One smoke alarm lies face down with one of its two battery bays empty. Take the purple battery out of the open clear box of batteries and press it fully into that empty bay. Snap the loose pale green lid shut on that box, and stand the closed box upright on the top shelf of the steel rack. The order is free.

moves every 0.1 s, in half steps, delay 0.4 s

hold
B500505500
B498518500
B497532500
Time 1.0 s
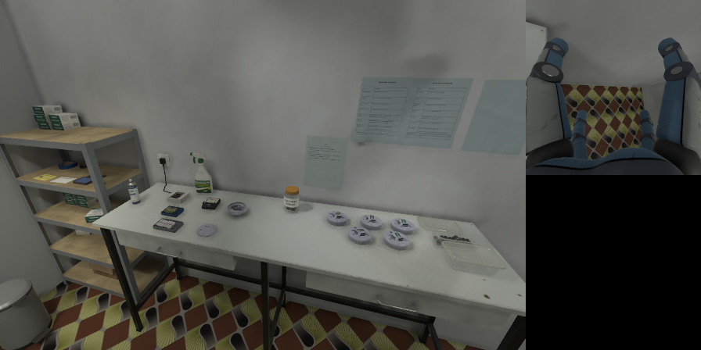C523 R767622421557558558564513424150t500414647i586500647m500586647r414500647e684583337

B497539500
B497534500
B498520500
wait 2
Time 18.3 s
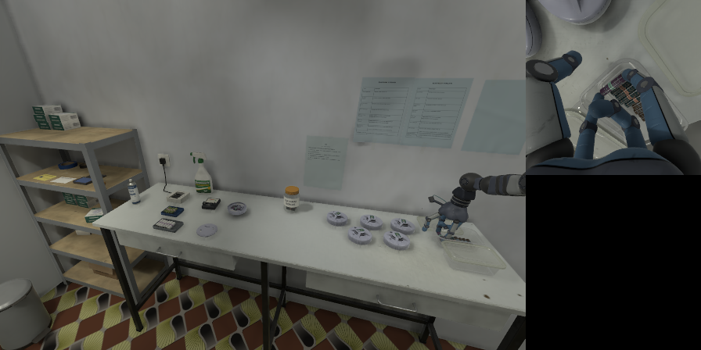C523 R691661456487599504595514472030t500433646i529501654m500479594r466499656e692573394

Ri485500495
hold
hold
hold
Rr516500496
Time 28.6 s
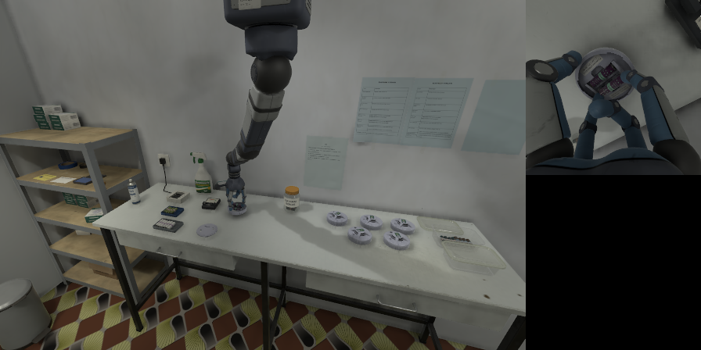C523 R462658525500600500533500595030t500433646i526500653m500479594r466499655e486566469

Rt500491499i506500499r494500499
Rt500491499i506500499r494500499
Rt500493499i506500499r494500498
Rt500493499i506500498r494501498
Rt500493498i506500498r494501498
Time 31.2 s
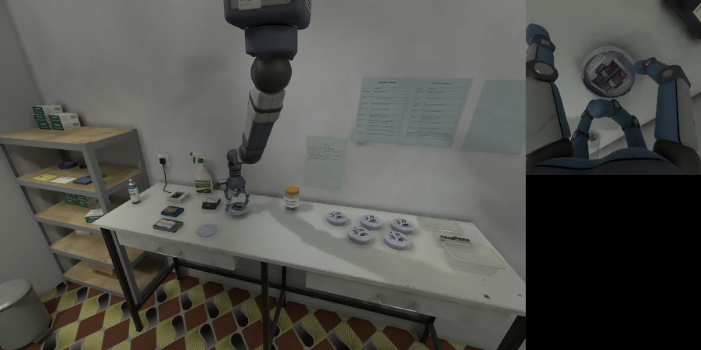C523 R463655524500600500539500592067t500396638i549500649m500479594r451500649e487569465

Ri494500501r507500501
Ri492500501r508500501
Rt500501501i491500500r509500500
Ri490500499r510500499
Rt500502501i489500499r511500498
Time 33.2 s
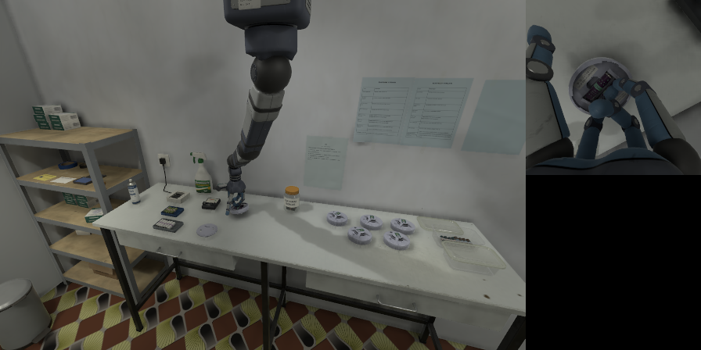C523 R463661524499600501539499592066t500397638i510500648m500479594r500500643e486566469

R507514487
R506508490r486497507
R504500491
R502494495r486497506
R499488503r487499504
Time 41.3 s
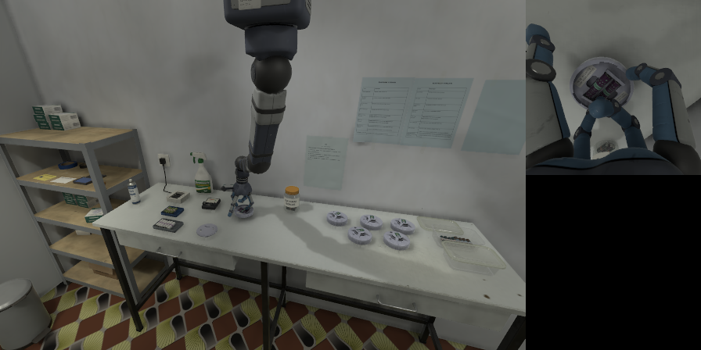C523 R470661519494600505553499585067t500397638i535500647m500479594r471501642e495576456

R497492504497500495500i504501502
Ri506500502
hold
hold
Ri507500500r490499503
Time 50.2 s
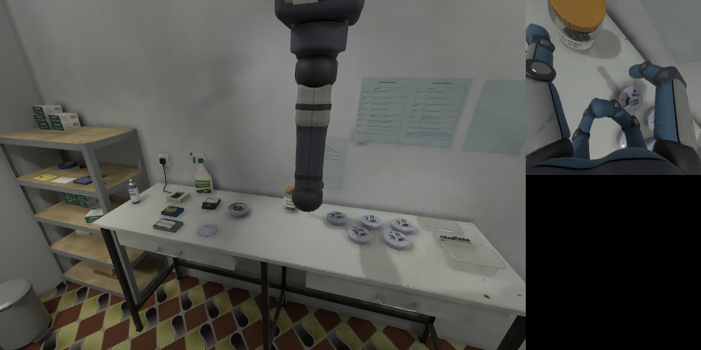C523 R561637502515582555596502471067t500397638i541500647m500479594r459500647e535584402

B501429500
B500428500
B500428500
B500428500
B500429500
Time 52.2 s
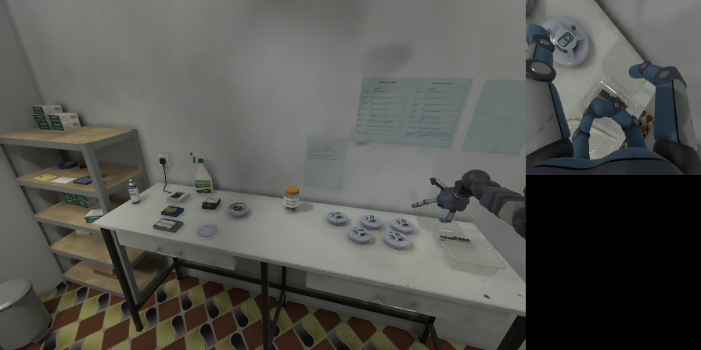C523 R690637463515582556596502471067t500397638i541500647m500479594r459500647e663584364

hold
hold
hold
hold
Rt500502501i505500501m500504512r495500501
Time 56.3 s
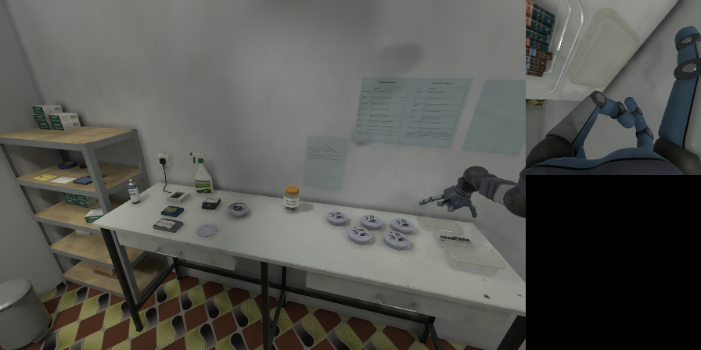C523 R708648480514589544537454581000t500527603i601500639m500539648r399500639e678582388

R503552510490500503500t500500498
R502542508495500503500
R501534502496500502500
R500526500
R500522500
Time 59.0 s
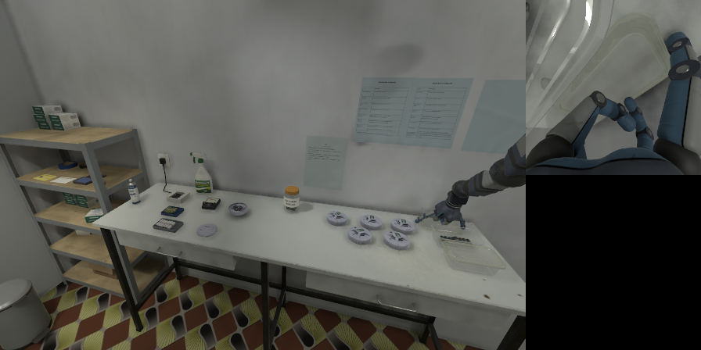C523 R710671485510594533528465590000t500527599i594500643m500538647r406500643e687572413

R500480500
R500466500
R500452500
R500444500
R500442500
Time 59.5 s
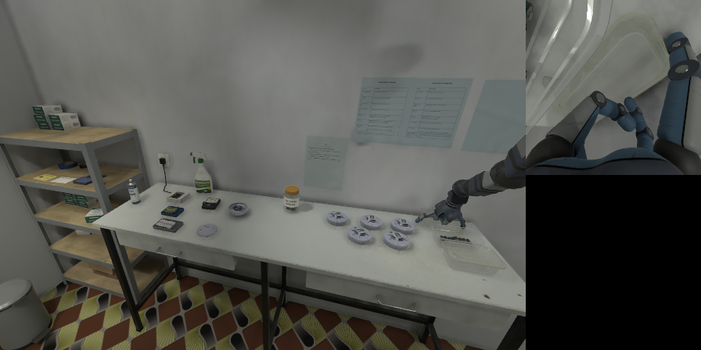C523 R710670484510594533528466590000t500527599i593499643m500538647r406499643e686573411

R499444498
R499450489
R496458477
R493474458
R488484445
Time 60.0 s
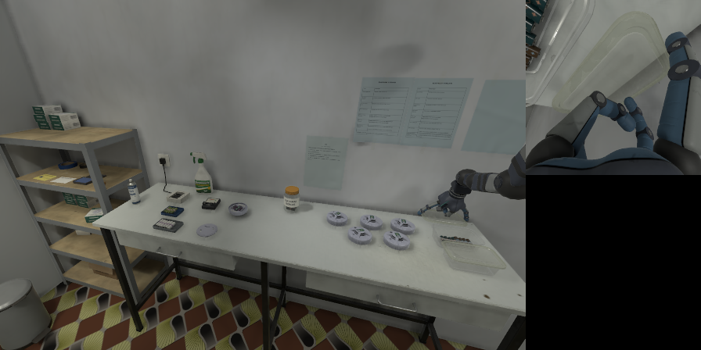C523 R710656484510594533528465590000t500527599i593499643m500538647r406499643e684577403

R487490434
R488492436500498500500
R490494444
R492494456
R494498476
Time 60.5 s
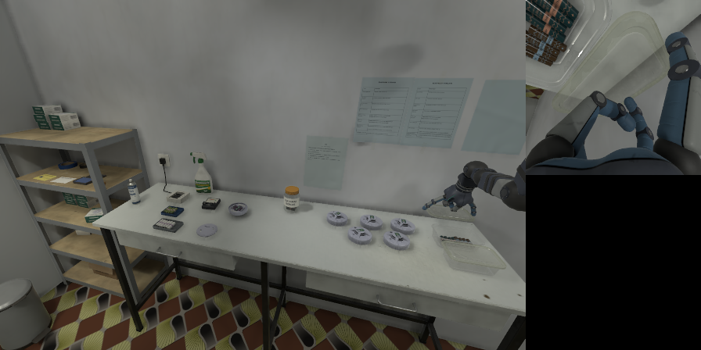C523 R708647476510594533528465590000t500527599i593499643m500538647r406499643e680581392

hold
hold
R500500500
R500502496
R495510482
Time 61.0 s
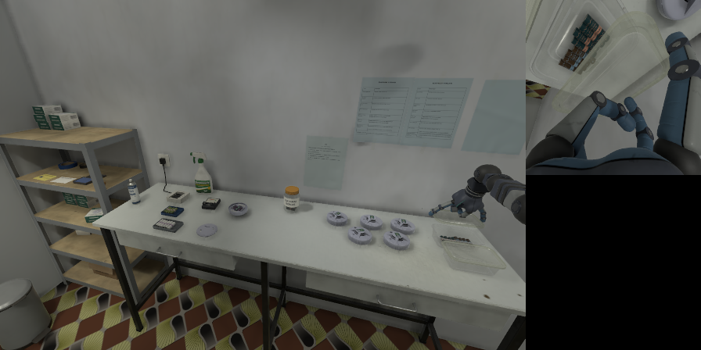C523 R706645462510594533527465590000t500527599i593499643m500538647r406499643e676584379

R489518467
R486522458500498500500
R489524458
R491524471
R495522487
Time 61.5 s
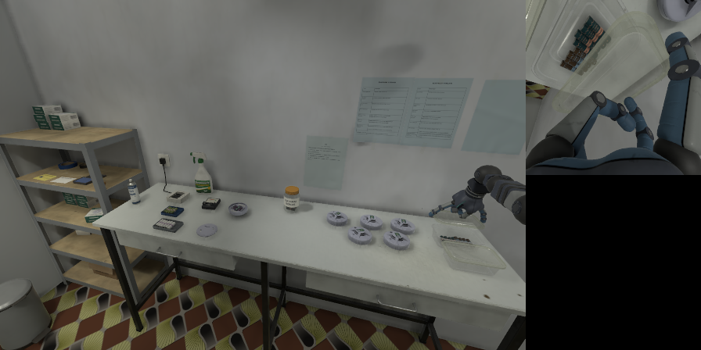C523 R705646461510594533527465590000t500527599i593499643m500538647r406499643e676584378

R499524494
R499524498
R500518500
R501512502
R500510500
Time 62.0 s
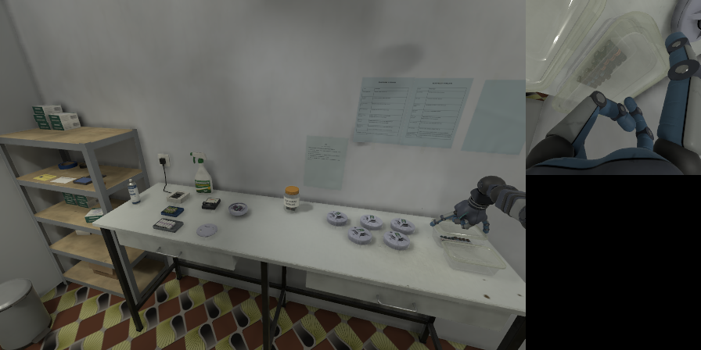C523 R703652452509594533527465590000t500527599i593499643m500538647r406499643e672584370

R500508500
R500508500
R500508500
R498506501
R499504498
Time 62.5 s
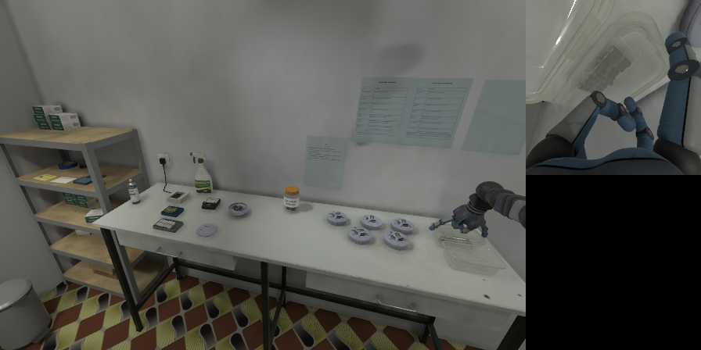C523 R703657452509594533526465590000t500527599i593499643m500538647r406499643e673584370

R499504498
hold
Rm501499500
hold
Ri507500496m501499499r493500496
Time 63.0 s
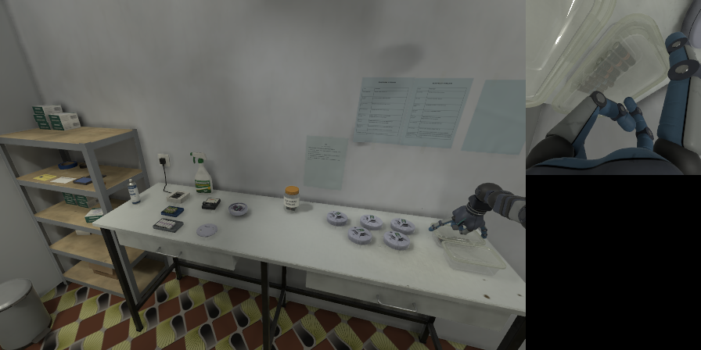C523 R703658452510594534526465590000t500527599i593499643m500537647r406499643e673584370

hold
Ri507500496r493500496
Ri505500496m501498500r496500497
Ri503500498m502497501r499500499
Ri501500500
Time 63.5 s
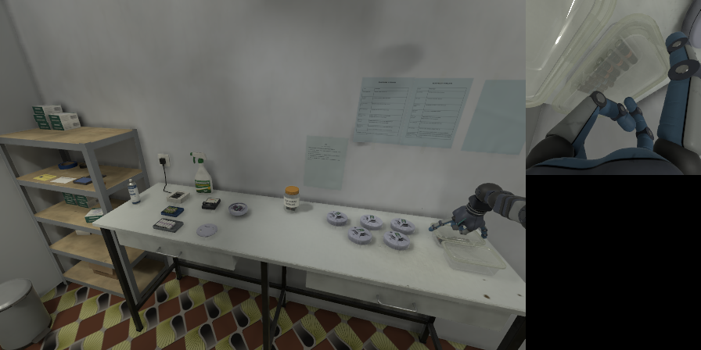C523 R703658452510594534526465590000t500527599i594499643m500538646r405499642e673584370

hold
hold
Ri499500500
hold
hold
R497498495
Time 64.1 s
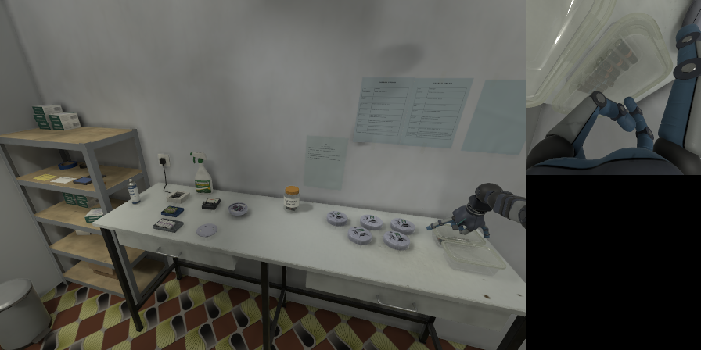C523 R703658452510594534526465590000t500527599i602499639m500537647r399499638e673584370

R496492489
R493494474
R491498466
R488502466
R492504477
R496508489499500498500i501501500r500501500
R499512494
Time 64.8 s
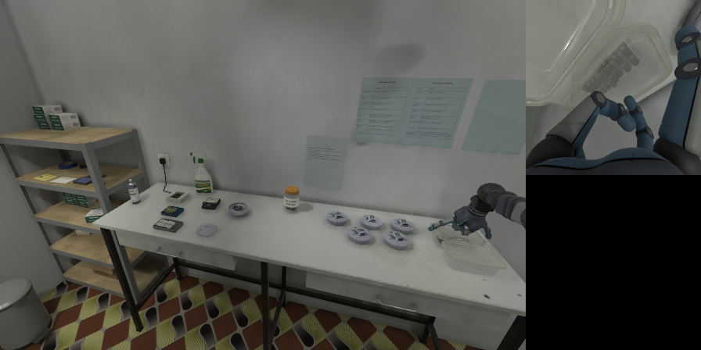C523 R701657448509594533526465590000t500527599i601499638m502535647r399499638e671584368

R498514496m500500501
R499518494
R498522492496500502500i499500500m500499501
R497526490
R496530489
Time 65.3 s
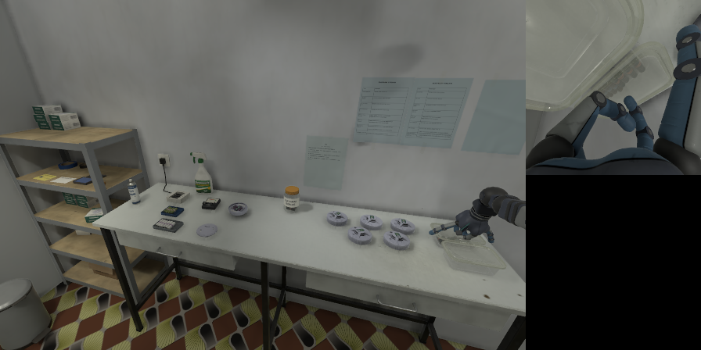C523 R700658444510594534526465590000t500527599i602500638m502535646r399500638e669584363

R496532489
Rm500498501
Rm500498502
hold
hold
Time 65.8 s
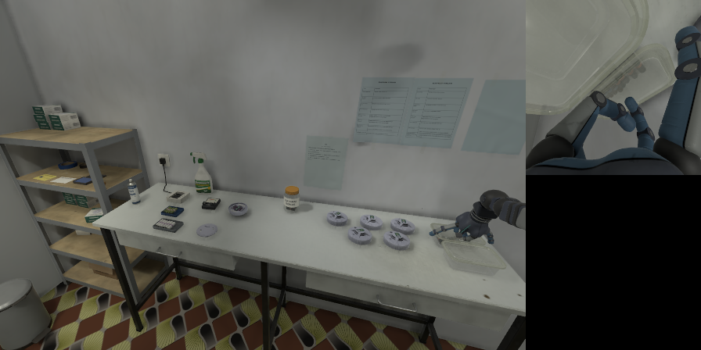C523 R700659444511592537526462589000t500527599i601500638m502537645r399500638e669584362

R496518493
R498510496m500497502
R500502500m500497501
R500496504
R502494508
R503490514
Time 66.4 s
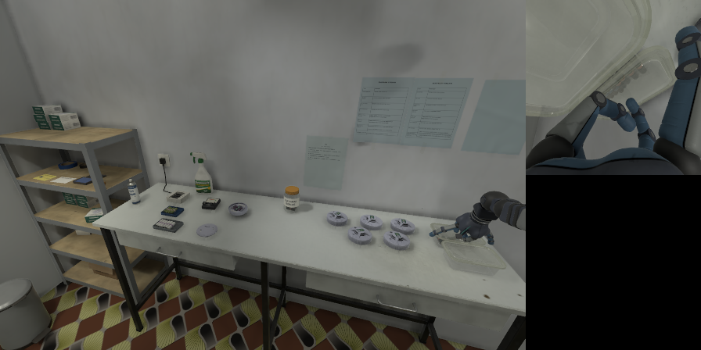C523 R700659444511592537526461589000t500527599i601500638m502540644r399500638e668584361

R507494526
R510500535
R511502533
R508504523
R504504511
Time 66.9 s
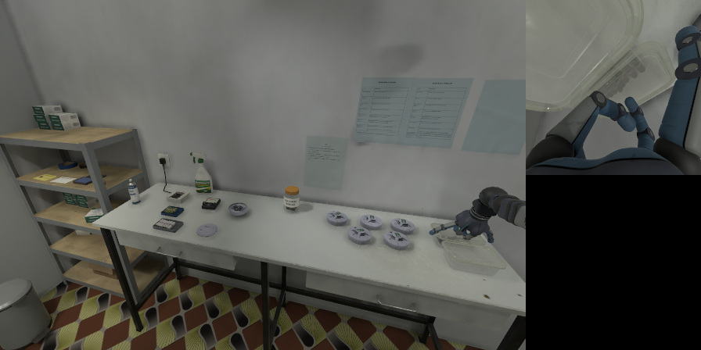C523 R700658445510594533526465590000t500527599i601500638m502537645r399500638e670584364

hold
hold
hold
hold
Ri494500504r506500504
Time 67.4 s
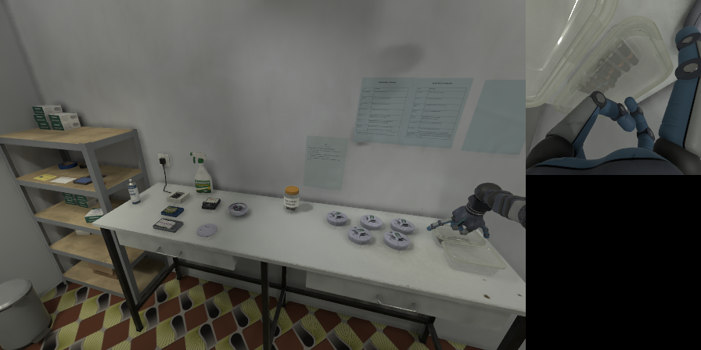C523 R703658452510594533526466590000t500527599i601500638m502537645r399500638e673584371

Ri493500504
Ri493500504r507500504
Ri493500503r507500503
Ri494500503r507500503
Rr506500503
hold
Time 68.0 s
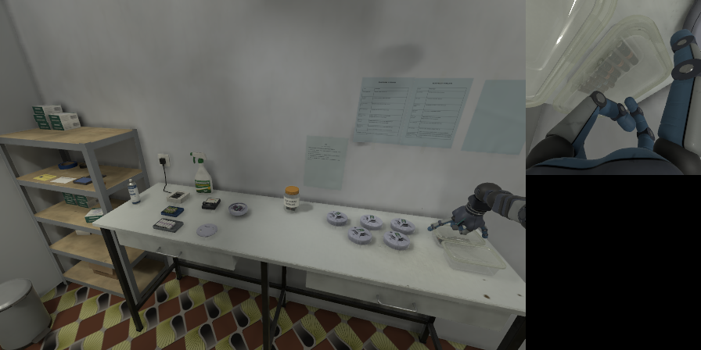C523 R703658452510594533526466590000t500527599i596500642m502537645r403500641e673584371

hold
Rr505499502
R498502501
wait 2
R500496500
R500492500
R501494506
R503496514
R505496518
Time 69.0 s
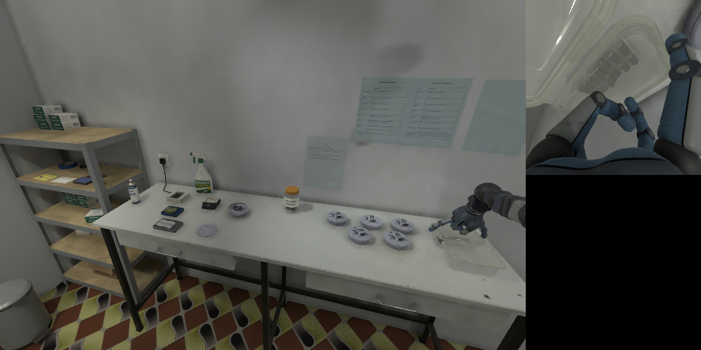C523 R703658452510594533526466590000t500527599i592500643m502537645r406500643e673584371

R505498518
R505500518
R504500516
R505502513
R504504511
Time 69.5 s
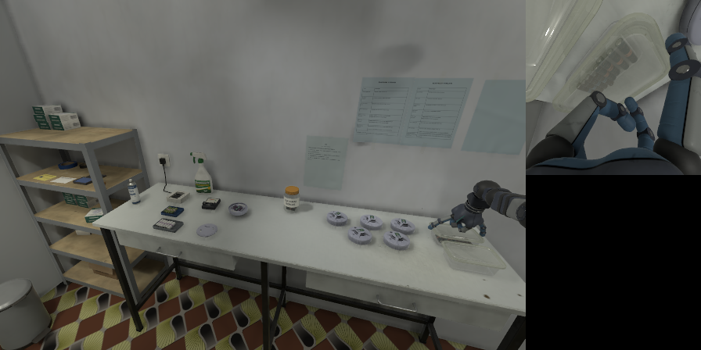C523 R703657455510594533526466590000t500527599i593500643m502537645r407499643e674584373

hold
hold
R500500500
hold
Ri506500496r494500496
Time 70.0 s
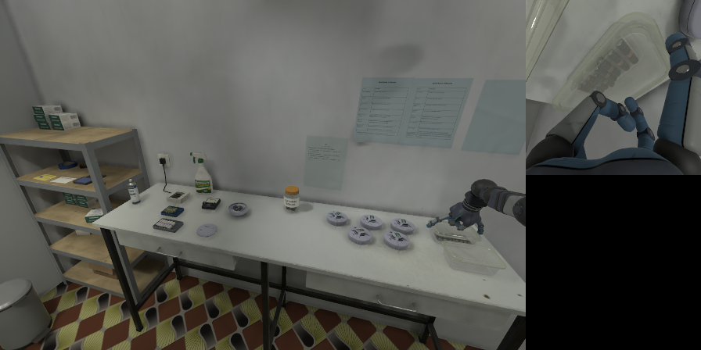C523 R704658459510594533526466590000t500527599i593500643m502537645r407499643e675584377

Ri507500496r493500496
R500500500501500502500i507500496r493500496
R500502500i506500497r495500497
Rr497501499
Ri501500499
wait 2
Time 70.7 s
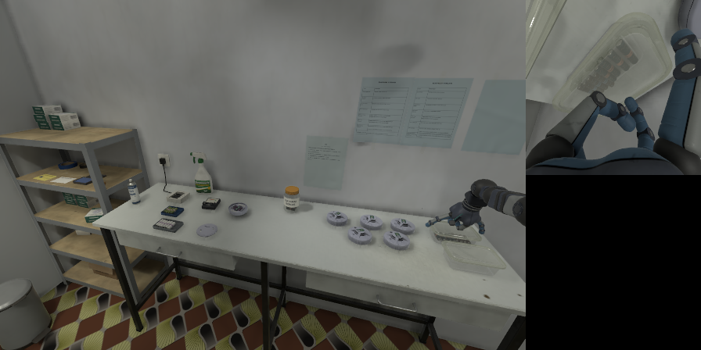C523 R704658459509594533526466590000t500527599i599500640m502537645r401499640e675584377

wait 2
R500486500t500501501
R500472500497500499500
R500464500494500501500
R501462502490500503500t500500501
R501466502490502503500
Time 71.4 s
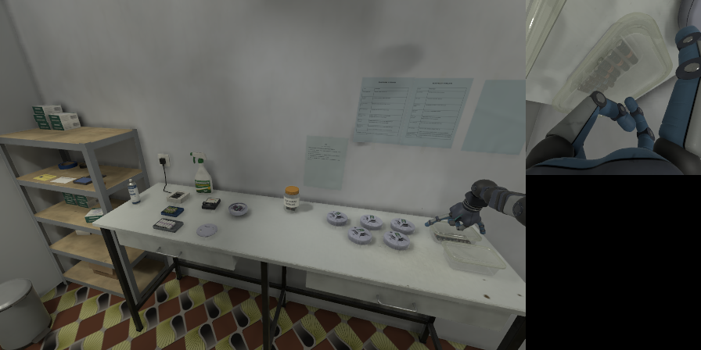C523 R704658459509594533527466590000t500527599i601500638m502537645r398500638e675584377

R499474503490502503500
R500488500
R501496502
hold
hold
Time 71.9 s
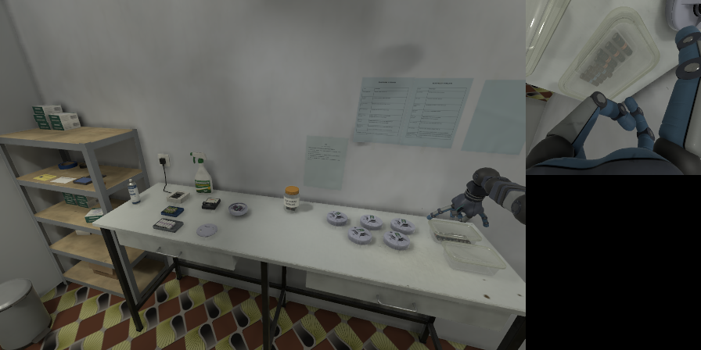C523 R704648459508596527528472592000t500528600i601500638m502537645r398500638e676584379

Rt500490516i469500511m498503502r532500511
Rt500460539i451500510m498507502r552500510
Rt500429542i457500507m499510501r545500506
Rt500437527i479500500m500511500r521500499
Rt500460509i494500498m500511500r504500498
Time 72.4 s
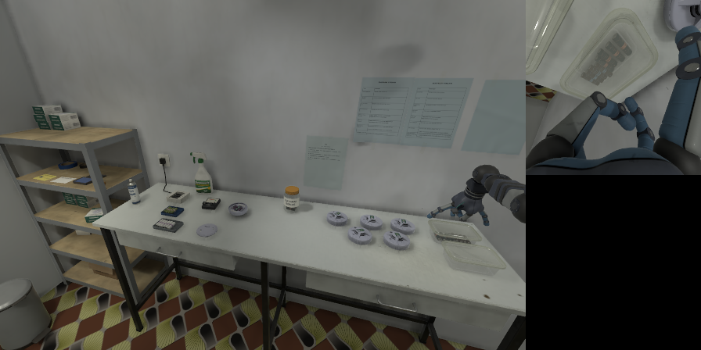C523 R704647459507597525528474592000t500528601i600500639m501537645r399500639e677584380

Rt500478502i503500499m500512500r495500499
Rt500484499i507500499m500512500r491500499
Rt500486499i510500500m500512500r489500500
Rt500488499i511500499m500511499r489500499
Rt500490500i512500500m500511500r489500500
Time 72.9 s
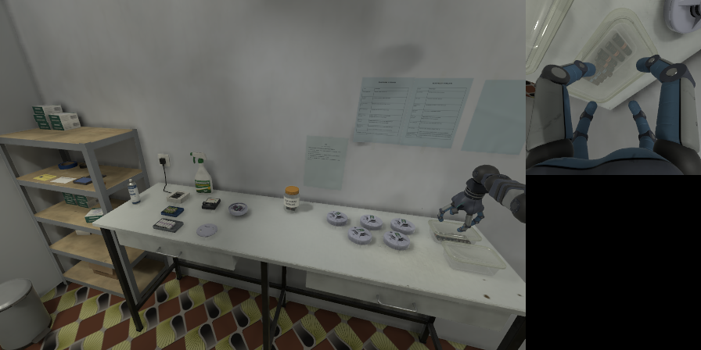C523 R704647459507597525528474592083t500452648i554500647m500551647r447500647e677584380

Rt500489500i512500500m500512500r489500500
Ri503500501m500506500r497500501
Rt500493500i513500497m500506500r487500497
Rt500495500i515500496m500505500r485500496
Rt500498500i515500495m500505500r485500495
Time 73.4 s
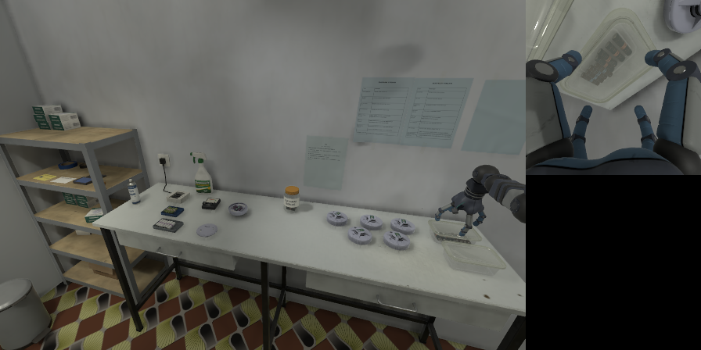C523 R704647459507597525528474592122t500431647i569500647m500569647r431500647e677584380

Rt500501500i512500496m500504500r488500496
Ri509500497r491500497
Ri507500498m500501500r493500498
Ri506500498r494500498
Ri506500498r494500498
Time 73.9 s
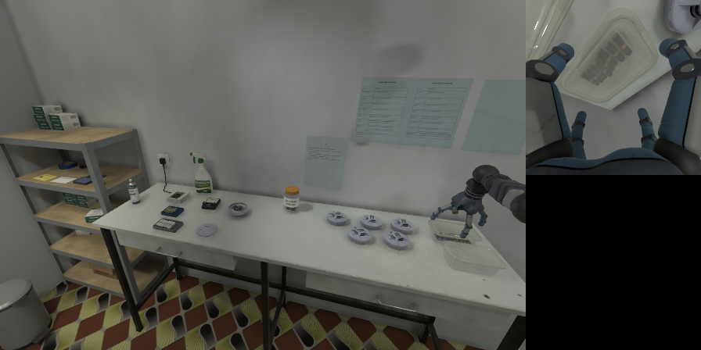C523 R704647459507597525528474592140t500422647i587500643m500579647r413500643e677584380

Ri506500498r494500498
Ri506500497r494500497
hold
Rt500501500
R500504500498500501500
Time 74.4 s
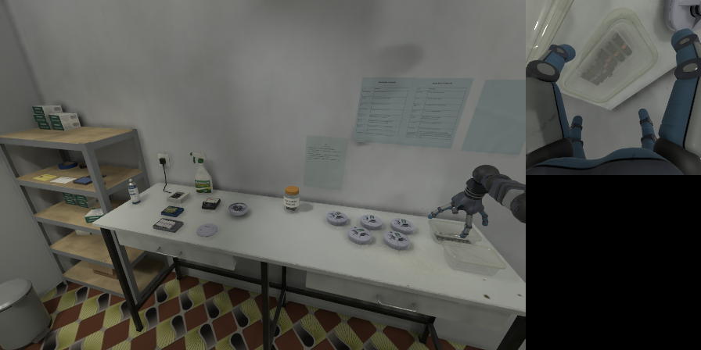C523 R704647459507597525528474592141t500424647i599500639m500581647r401500639e677584380

R500516500494500501500
R499526503490502503500t500499500
R499532503489502504500
R501532502488500502500
R500532500490500503500
R500532500494500501500
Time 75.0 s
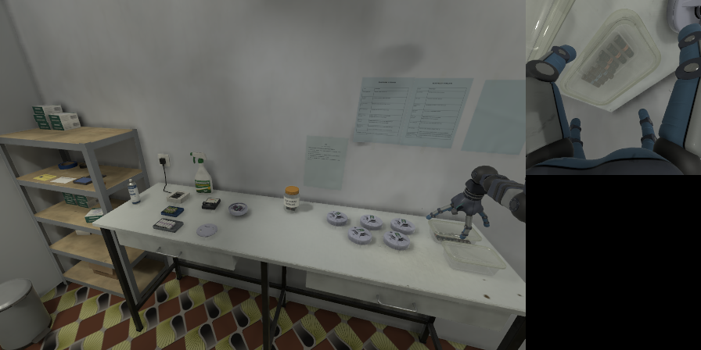C523 R704650459507597522528477593140t500425647i604500637m500581647r397500637e677584382

R500532500496500502500
R498526501
R502512499500500500500
hold
R500500500
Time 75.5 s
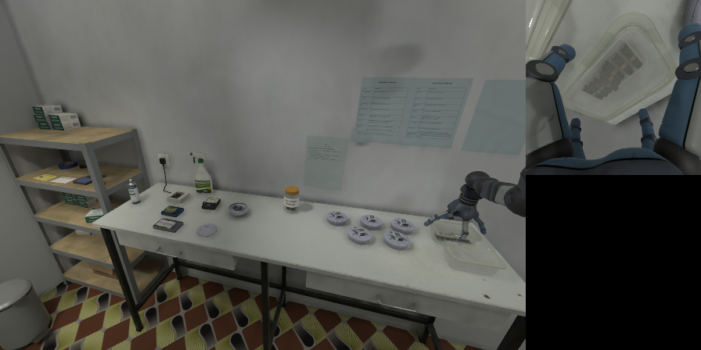C523 R704659459504599513529486595141t500424647i604500637m500581647r397500637e679582388

hold
Rt500509501i490500506m500494501r511500507
Rt500515502i487500507m500486503r512500507
Rt500514502i487500507m500486503r513500507
Rt500511500i488500506m500488501r515500506
Rt500508499i487500506m500492500r515500506
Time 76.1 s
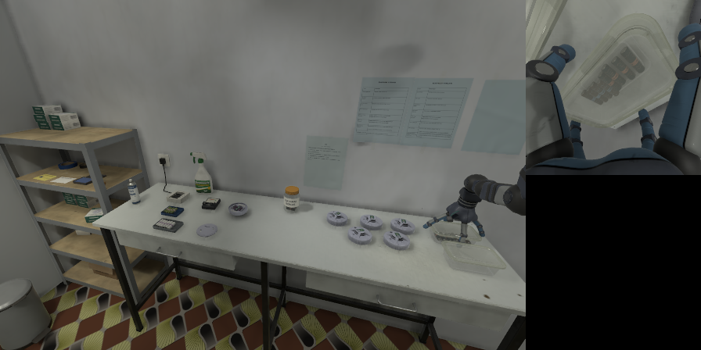C523 R704661459504599513529486595140t500424647i603500637m500580647r397500637e680582390

Rt500506499i487500506m500494500r515501506
Rt500506499m500492500
Rt500507499m500490500
Rt500509499
hold
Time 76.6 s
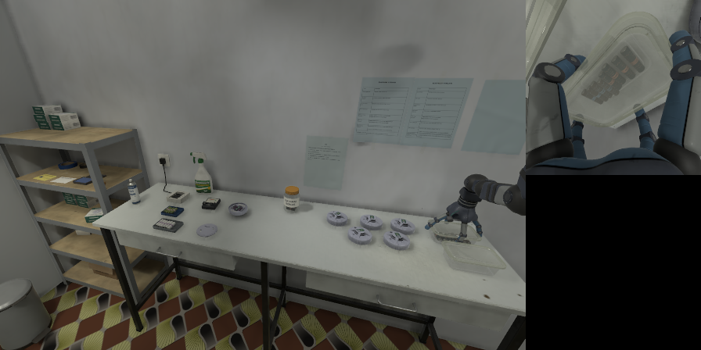C523 R704661459504599513529486595106t500442648i596500642m500565649r406500642e680582390

hold
hold
E505499
E523493
E553484
E587474
